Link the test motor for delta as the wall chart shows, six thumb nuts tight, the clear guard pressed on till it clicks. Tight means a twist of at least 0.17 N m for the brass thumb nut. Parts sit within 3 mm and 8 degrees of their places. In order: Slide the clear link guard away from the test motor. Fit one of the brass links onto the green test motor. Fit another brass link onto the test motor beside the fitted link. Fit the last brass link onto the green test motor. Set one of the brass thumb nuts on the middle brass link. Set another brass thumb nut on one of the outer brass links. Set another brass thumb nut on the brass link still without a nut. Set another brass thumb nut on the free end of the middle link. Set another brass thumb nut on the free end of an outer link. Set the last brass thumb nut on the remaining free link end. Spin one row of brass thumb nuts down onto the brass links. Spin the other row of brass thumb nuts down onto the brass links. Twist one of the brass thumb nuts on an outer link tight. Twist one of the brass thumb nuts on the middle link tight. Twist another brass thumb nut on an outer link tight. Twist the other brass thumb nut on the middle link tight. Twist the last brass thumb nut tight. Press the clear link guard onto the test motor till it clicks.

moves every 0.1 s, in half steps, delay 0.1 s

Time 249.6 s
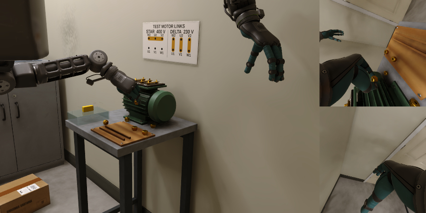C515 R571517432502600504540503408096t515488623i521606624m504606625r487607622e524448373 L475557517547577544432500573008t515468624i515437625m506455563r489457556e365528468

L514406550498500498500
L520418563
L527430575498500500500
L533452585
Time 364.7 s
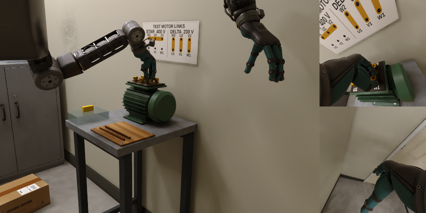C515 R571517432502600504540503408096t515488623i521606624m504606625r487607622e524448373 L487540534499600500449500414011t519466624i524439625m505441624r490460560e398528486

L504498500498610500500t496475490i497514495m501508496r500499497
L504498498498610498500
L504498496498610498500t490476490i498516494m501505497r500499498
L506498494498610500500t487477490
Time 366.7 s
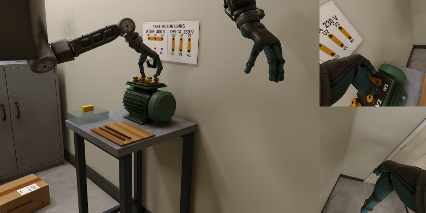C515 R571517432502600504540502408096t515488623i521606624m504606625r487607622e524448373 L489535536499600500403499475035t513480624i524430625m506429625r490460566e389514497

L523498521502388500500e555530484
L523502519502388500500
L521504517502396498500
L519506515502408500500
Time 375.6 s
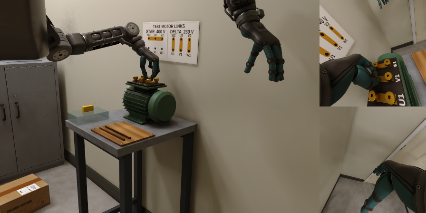C515 R571517432502600504540503408096t515488623i521606624m504606625r487607622e524448373 L488540552500600501406500534004t528461623i528437627m505448623r490457556e400504505

L502496492498470502500t500502500i498498500m500499500
L502492492498464502500t500504500i499496500m500497500
L500482494500456500500t499505500i499494499m500493500r500501501
L500474494500446500500t492513501i499491499m501484501r500502505
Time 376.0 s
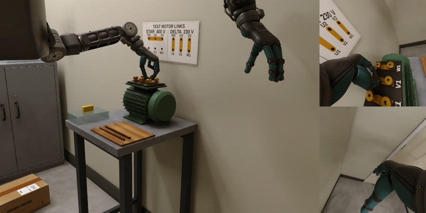C515 R571517432502600504540503408096t515488623i521606624m504606625r487607622e524448373 L488539551500600500401500511011t529465623i526434627m504446624r490457556e395505504

L494478500500432500500t490511501i498495499m501482500r500503506
L486488513500420500500t490507501i499499499m502488501r500502506
L483494519500408500500t494502501m501497501r500500505
L483496521500400500500t496500500i500502500r500500504e494514490
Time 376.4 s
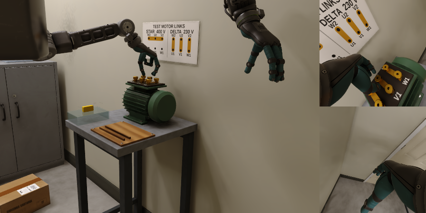C515 R571517432502600504540503408096t515488623i521606624m504606625r487607622e524448373 L486535553500600500408500460033t518476624i524428625m506428624r490460562e387504503

L483498521500396500500t498500500e516524489
L481502521502396500500
L483504519502402500500r500500501
L485506517500412500500t499500500
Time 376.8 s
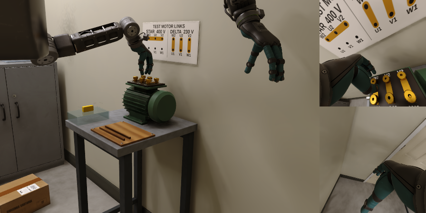C515 R571517432502600504540502408096t515488623i521606624m504606625r487607622e524448373 L482535557500600500460500408032t516476624i524430626m506430625r490460565e389508501

L492516510500432500500
L498526502500454500500
L500522498500476502500
L500512500
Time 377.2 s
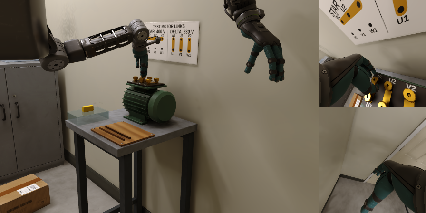C515 R571517432502600504540502408096t515488623i521606624m504606625r487607622e524448373 L481539559501600500504500400031t515476624i524430626m506430625r490460566e399513499

hold
hold
hold
Lt500495500i500506500m500505500
hold
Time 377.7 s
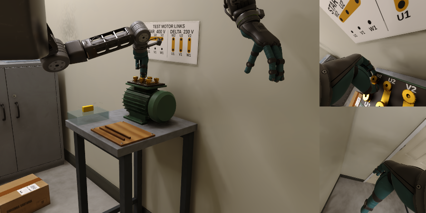C515 R571517432502600504540502408096t515488623i521606624m504606625r487607622e524448373 L481540559500600500505500400031t515476624i524430626m506430625r490460566e400513499

Li500506500m500505500
Lt500496500i500506500m500505500
Lt500496500i500506500m500505500
Lt500496500i500506500m500505500
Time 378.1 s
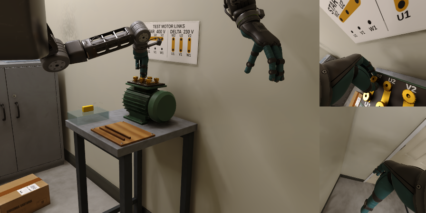C515 R571517432502600504540502408096t515488623i521606624m504606625r487607622e524448373 L481540559500600500505500400019t515471624i524438626m506437625r490460566e400513499

Lt500501500i499501499m500505500
Lm500505500
Lt501488497i498508498m500504498r500500499
Lt502477493i498513497m500507496r500500497
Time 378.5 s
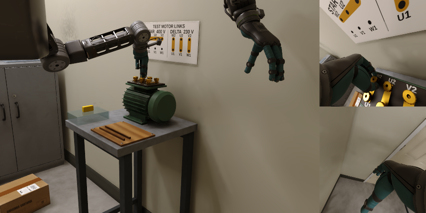C515 R571517432502600504540503408096t515488623i521606624m504606625r487607622e524448373 L481540559500600500505500400017t515472625i524439625m506441626r490460566e400513499

Li498513496m500507495
L498500498t502478493i498513496m500508496r500500497
L498500500500524500500m500509496r500500497
L498502500500566500500
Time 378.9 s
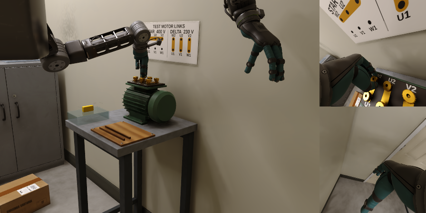C515 R571517432502600504540502408096t515488623i521606624m504606625r487607622e524448373 L481540559500600500503500400013t515468624i524440626m506440625r490460563e400513499

L498502500500596500500r500500497
L500500498498608500500t500477491i497514495m499509496r500499497
L502500498498606500500t496474490i496516494
L504500498500600498500t493473489i496519492m500508496r500499498
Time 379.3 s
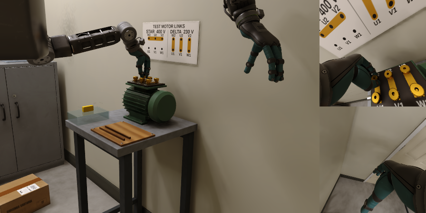C515 R571517432502600504540503409096t515488623i521606624m504606625r487607622e524448373 L480540559499600500439499421010t523467624i525439627m506444624r490459559e386508501

L504500496500596498500t491474489i496520491r500499498e489462518
L504500496500594500500t488475489i497521491
L504500494498594500500t486476489i497522491r500499499
L500500494498598500500t483476490m500506497r500499499
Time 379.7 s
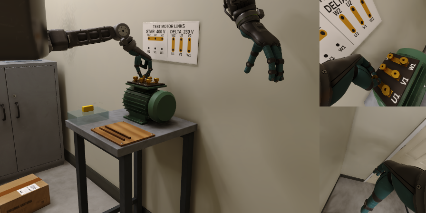C515 R571517432502600504540503408096t515488623i521606624m504606625r487607622e524448373 L481540559500600501403500477008t527465623i523440626m506444624r490458557e383501504

L498500498498600500500t482477489i497518493m500507496
L498498496500576500500t491477490m500509495r500499499
L498496496500538502500
hold
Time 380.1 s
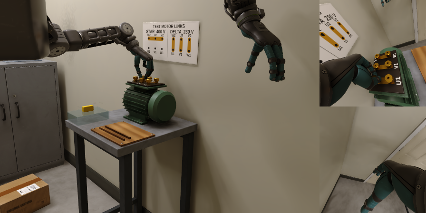C515 R572517432502600504540502408096t515488623i521606624m504606625r487607622e524448373 L481540559501600501406501534000t532459621i525440626m505447623r490457556e397500507

hold
Lt490486494i496519493m500507496
Lt487491497i497515495m500503498r500501502
Lt487505502i498503498m501493500r500501505
L494498496t485519505i499492499m502484502r500504507
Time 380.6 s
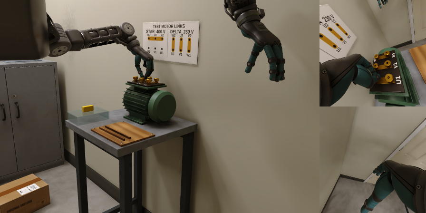C515 R572517432502600504540502408096t515488623i521606624m504606625r487607622e524448373 L481540559501600500407500536000t532454619i525441626m504448623r490457556e399500507

Lt485524505i499490499m500482502r500502507
Lt482529506i500490499m501480503r500501506
Lt481530504i500494500m501491501
Lt481531504i501491502m501498501
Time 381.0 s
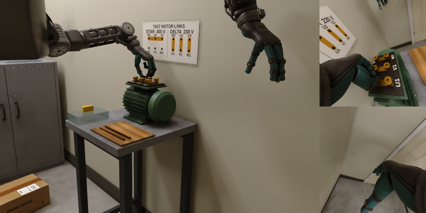C515 R572517431502600503540502408096t515488623i521606624m504606625r487607622e524448373 L482540557501600500407501536012t526459620i522437624m505429625r490460565e399500507

Lt479533503i502490502m501502500
Lt477536503i502489502
Lt474538502i503487502
Lt472538501i503485503
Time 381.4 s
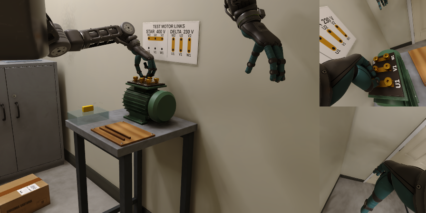C515 R572517431502600503540502408096t515488623i521606624m504606625r487607622e524448373 L482539557501600499407501536014t525462621i522438623m507430625r490460566e398500507

L487502515t471539500i504483503
L487498517t470538499i504481503
L487490517t467538498i505479503
L487476517t467537497i505477503
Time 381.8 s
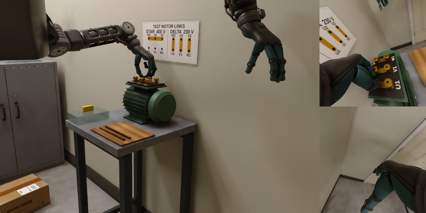C515 R572517431502600503540502408096t515488623i521606624m504606625r487607622e524448373 L481539557501600500406501535033t514480625i523433625m507430625r490460566e398500507

L500466502t502495500i503488500
L504468496t517480504i499505500
L500474498t518479504i497512499
L496484502t510487501i497513499
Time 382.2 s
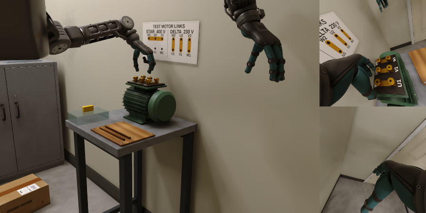C515 R572517432502600504540502408096t515488623i521606624m504606625r487607622e524448373 L481533559500600500407500536046t507485624i526420626m507430625r490460566e398498508

Lt506494500
hold
hold
hold
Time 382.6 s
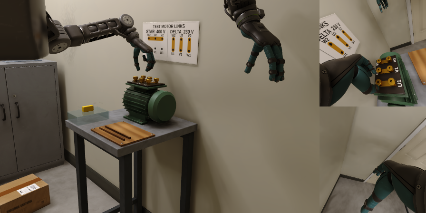C515 R571517432502600504540502408096t515488623i521606624m504606625r487607622e524448373 L480531559500600500407500536032t515477625i524430625m507430625r490460566e398497508

Lt500502500i500497501m500502499
Lt500511501i498487502m499512492
Lt500523501i496475501m499524474
Lt500530499i494471498m499523460
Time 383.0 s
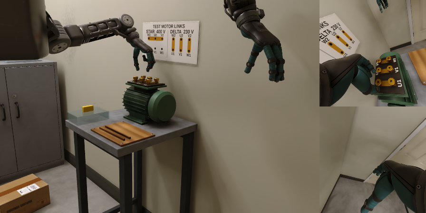C515 R571517432502600504540502408096t515488623i521606624m504606625r487607622e524448373 L480531559500600500407500536038t515483625i523422627m506438620r490460566e398497508

Lt500525497i494478496m501513465
Li495489497m501504478
hold
Li499499500m500501494
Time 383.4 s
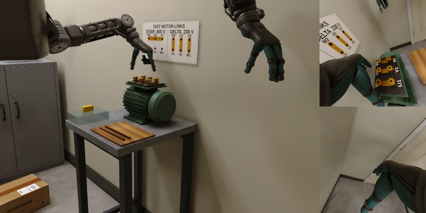C515 R571517432502600504540502408096t515488623i521606624m504606625r487607622e524448373 L480531559500600500407500536070t515511623i516395624m506457579r490460566e398497508

Lm500500496
L498500498500498500500t500490502i499510502m500499497
L484500491502494498500i499511502
L467502483506492498500t500491501i500507501
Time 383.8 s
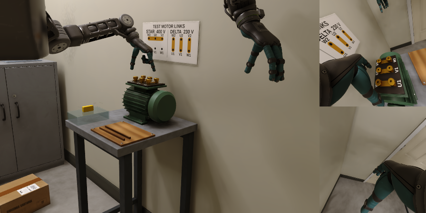C515 R571517432502600504540502408096t515488623i521606624m504606625r487607622e524448373 L480531558500600500406500535064t515507624i515400625m506457574r490460566e398497508

L455502476510488498500t500495500i500504500
L455500472512484496500t500496500i500503500e411504477
L455500468514480495500t500495501i500505501e421528463
L449504466516476495500t500499500i500501500e432554447
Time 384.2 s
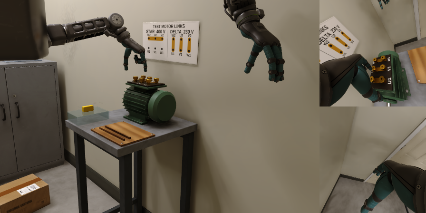C515 R571517432502600504540503408096t515488623i521606624m504606625r487607622e524448373 L471531554502600508403500526053t515499624i515407626m506456574r490460566e382497505

L443506466518472497500t500493500i500506500r500500499e436560436
L441508468518470497500t501483500i501516500m500500497r500500497
L443510470520470499500t500502499i500498499m500500499r500500499
L447514470520470499500m500500501r500500501
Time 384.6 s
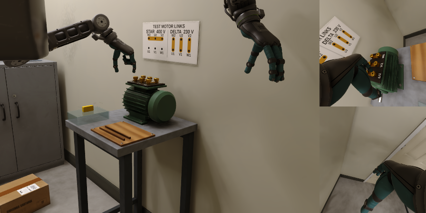C515 R571517432502600504540503408096t515488623i521606624m504606625r487607622e524448373 L459532547501598522400500505036t515488625i515418626m506456573r490460564e368509492

L449518470520470501500i500490499
L453520472520470503500t500504500
L455522474522472505500
L455526474522472505500
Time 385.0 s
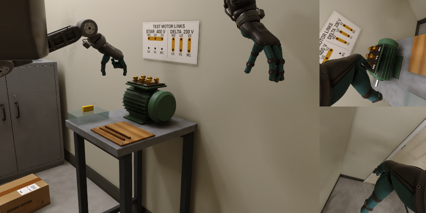C515 R571517432502600504540503408096t515488623i521606624m504606625r487607622e524448373 L448535542493593536402500483051t515498624i515408625m506456574r490460566e358517477

L455532474520470505500
L457536476518470507500
L459538480520470507500
L459542482520470509500
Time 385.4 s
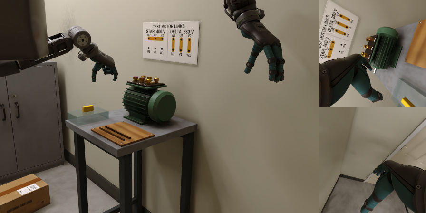C515 R571517432502600504540503408096t515488623i521606624m504606625r487607622e524448373 L438542537480586547408500462051t515498624i515408625m506456574r490460566e353522462

L461548481518470511500
L461552483518470511500
L463556487516472511500
L468558491514476511500
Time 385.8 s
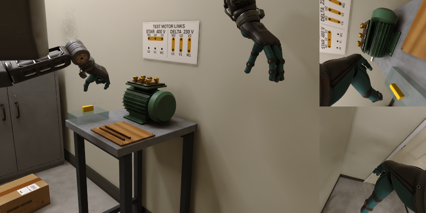C515 R571517432502600504540502408096t515488623i521606624m504606625r487607622e524448373 L429552533463577552418500442051t515498624i515408625m506456574r490460566e353528447

L476554497512480510500
L484542503508486506500
L490528504504492504500
hold
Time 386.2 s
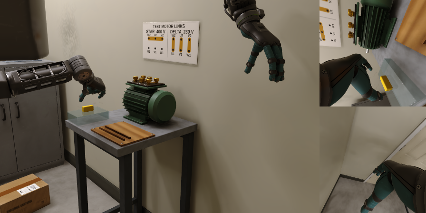C515 R571517432502600504540502408096t515488623i521606624m504606625r487607622e524448373 L424562533453571552427501432051t515498624i515408625m506456574r490460566e357532438

L498504502
hold
L500500500
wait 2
L490520506500502500500
L482538513
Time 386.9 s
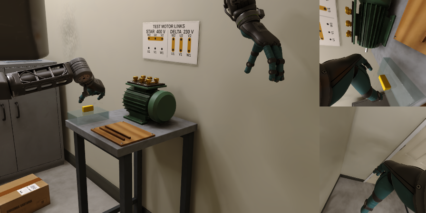C515 R571517432502600504540502408096t515488623i521606624m504606625r487607622e524448373 L423563533452571552427500432051t515498624i515408625m506456574r490460566e357532437

L483546515500502500500
L488542512
L492530510
L496516506
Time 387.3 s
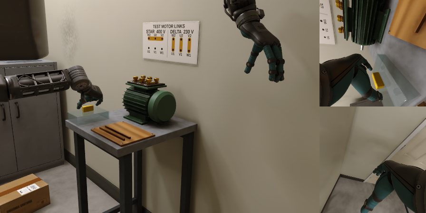C515 R571517432502600504540503408096t515488623i521606624m504606625r487607622e524448373 L420572536452571552426500432051t515498624i515408625m506456574r490460566e357532436

L498506502
L500502500
hold
hold
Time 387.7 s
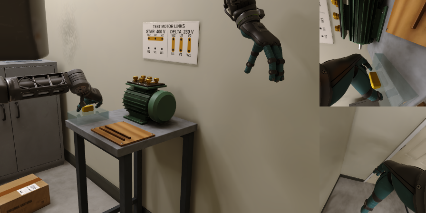C515 R571517432502600504540502408096t515488623i521606624m504606625r487607622e524448373 L419574536452571552426500433051t515498624i515408625m506456574r490460566e357532436

Lt500495500i500506500
hold
Lt500495500i500506500
Lt500496500i500506500
Lt500496500i500506500
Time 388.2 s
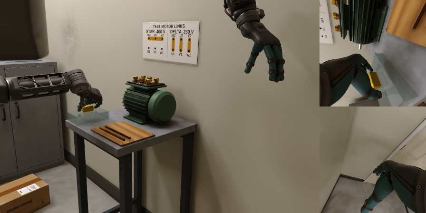C515 R571517432502600504540502408096t515488623i521606624m504606625r487607622e524448373 L419574536452571552426500433043t515493624i515415625m506456574r490460566e357532436

Lt500496500i500505500
Lt500496500i500505500
Lt500496500i500505500
Lt500496500i500505500
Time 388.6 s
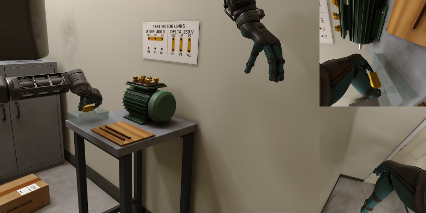C515 R571517432502600504540503408096t515488623i521606624m504606625r487607622e524448373 L419574536452571552426500433035t515489624i515421625m506456574r490460566e357532436

Lt500496500i500499500
Lt500496500i500498500
Lt500494499i500508499m500500499
Lt501486498i501517497m500500497r500500497
Lt501480496i502523495
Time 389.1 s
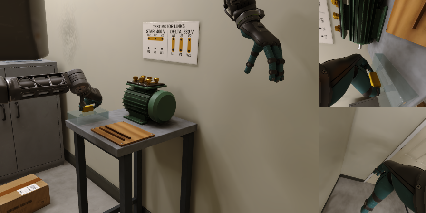C515 R571517432502600504540502408096t515488623i521606624m504606625r487607622e524448373 L419574536452571552426500433031t515485624i515422625m506456574r490460566e357532436

Lt501479496m500500497r500500497
L500494500t502477496i503522496m500500497r500500497
L502486500i503522495m500500497
L502476498t501478496m500500497r500500497
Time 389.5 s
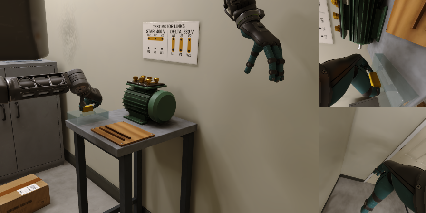C515 R571517432502600504540502408096t515488623i521606624m504606625r487607622e524448373 L419573536452571552426500433029t515484624i515425625m506456570r490460562e357532436

L504470496
L504464494m500500497r500499497
L506462496
L504474498m500500497r500499498
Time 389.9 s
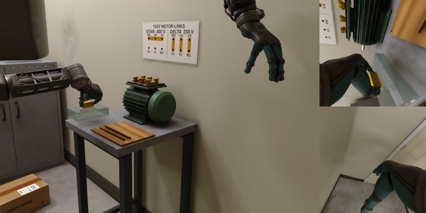C515 R571517432502600504540502408096t515488623i521606624m504606625r487607622e524448373 L420568535452571552426500433029t515484624i515425625m506456567r490459559e356531437

L502488500
Lm500499498r500499499
hold
hold
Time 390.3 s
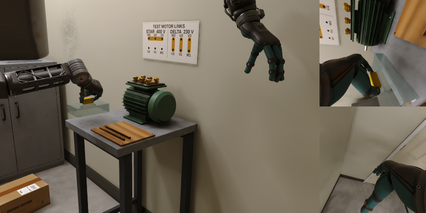C515 R571517432502600504540502408096t515488623i521606624m504606625r487607622e524448373 L420564535452571552426500433029t515484624i515425625m506455564r490458557e356531437

L504484498498502502500
L510464496494506502500e487488527
L520438497488514504500
L528420499482522507500
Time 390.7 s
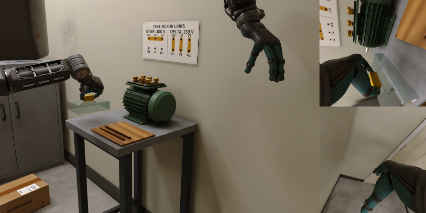C515 R571517432502600504540502408096t515488623i521606624m504606625r487607622e524448373 L422559534453572552424497435029t515484624i515425625m506455563r490458556e355530440

L540404498478534509500
L552396500474544509500
L560396504474554507500
L566400505476562505500
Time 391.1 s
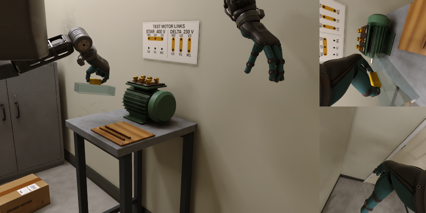C515 R571517432502600504540502408096t515488623i521606624m504606625r487607622e524448373 L432539534463578551410483460029t515484624i515425625m506455563r490458556e353524458

L570410507482564501500
L574422511488566494500
L579436515494566490500
L583448517497566486500
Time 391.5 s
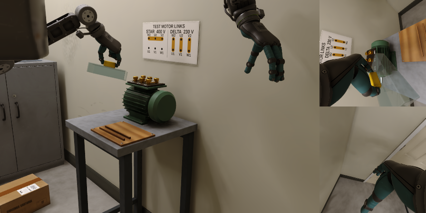C515 R571517432502600504540502408096t515488623i521606624m504606625r487607622e524448373 L448522536489584554402482508029t515484624i515425625m506455563r490458556e357515479

L587462523501564480500
L591478527507562476500
L593500528511558476500
L589518529513552475500
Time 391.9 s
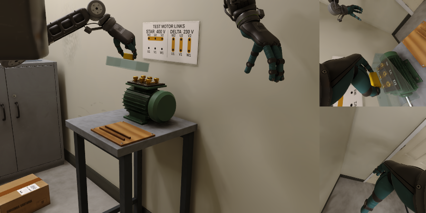C515 R571517432502600504540502408096t515488623i521606624m504606625r487607622e524448373 L468515541526581553414494551029t515484624i515425625m506455563r490458556e365509490

L571534525511540478500
L551544518509528482500
L526544509506516488500
L510532504504508494500
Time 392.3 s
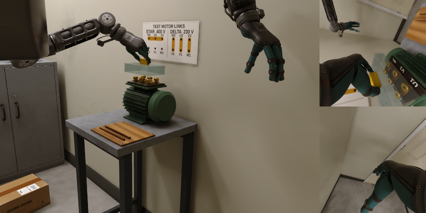C515 R571517432502600504540502408096t515488623i521606624m504606625r487607622e524448373 L483522545551571548431500572029t515484624i515425625m506455563r490458556e373510494

L502518500
L500506500500500500500
hold
hold
hold
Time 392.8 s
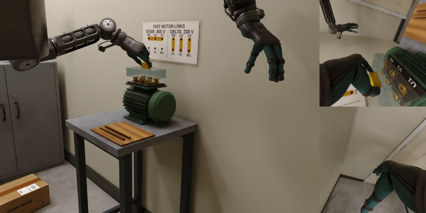C515 R571517432502600504540502408096t515488623i521606624m504606625r487607622e524448373 L484525545553570548432501574029t515484624i515425625m506455563r490458556e374512493

L500510502
L500520502498500498500
L500526502
L498526500
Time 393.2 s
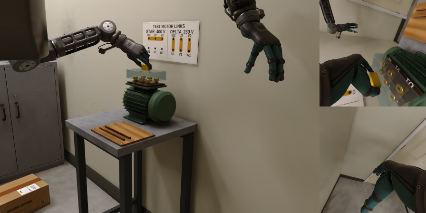C515 R571517432502600504540502408096t515488623i521606624m504606625r487607622e524448373 L484528546553570547432502573029t515484624i515425625m506455563r490458556e374513492

L498522500
L500518500
L500512500
L500510500
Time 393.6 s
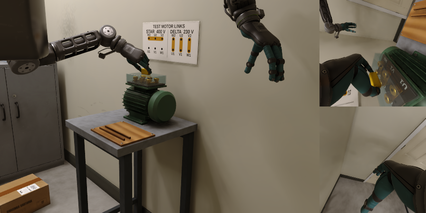C515 R571517432502600504540502408096t515488623i521606624m504606625r487607622e524448373 L483533546553570547432502573029t515484624i515425625m506455563r490458556e374515491

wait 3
L500506500
hold
hold
L500514500t503473494i503526493
L500522500t505460488i505538486
